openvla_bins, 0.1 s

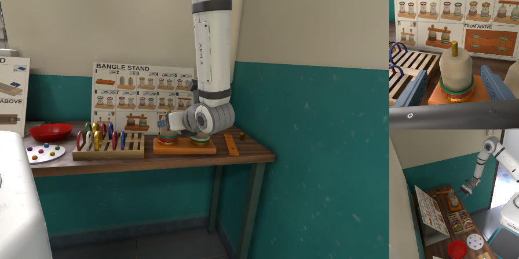R -67 -22 660, -50 3 87, 86 -12 50, 77. Base. Camera 302, 7 -95 -32

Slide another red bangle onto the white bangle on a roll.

127 120 123 124 125 115 179 128 128 128
